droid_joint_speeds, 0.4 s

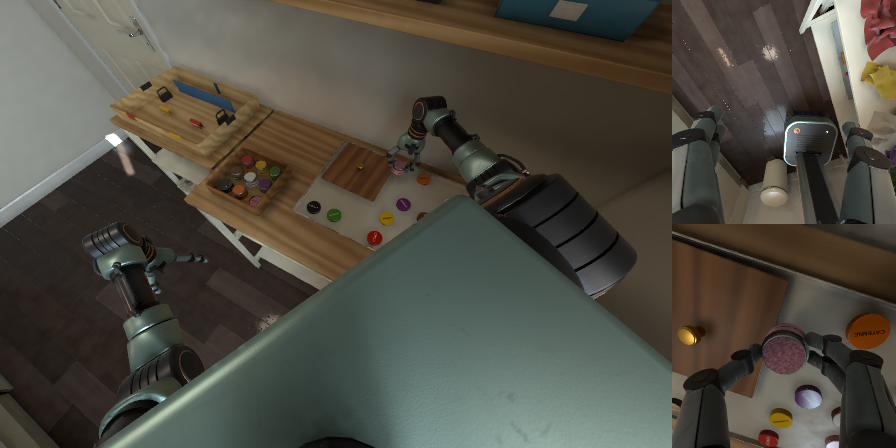R joints 13 52 68 56 -85 117, 460 -587 931, 9 8 -99, -70 -71 -12, 45, tips 0 -31 145, 12 30 146, -12 31 146. L joints 24 0 77 0 -101 90, 544 237 896, 0 0 -100, 0 -100 0, 126, tips 0 75 145, 12 -74 147, -12 -74 147. Torso joints 831. Base. Camera 106 -39 1574, 39 -28 -88, -58 -82 0

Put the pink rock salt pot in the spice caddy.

[0.04, -0.11, 0.30, -0.09, -0.36, -1.26, 0.76, 0.000, 0.000, 0.000, 0.000, 0.000, 0.000, 0.000, 0.000, 0.000, 0.00, 0.00, 0.01, 0.00, 0.00, 0.00, 0.00, 0.000, 0.000, 0.000, 0.000, 0.000, 0.000, 0.000, 0.000, 0.000, 0.000, 0.000, 0.000, 0.000]
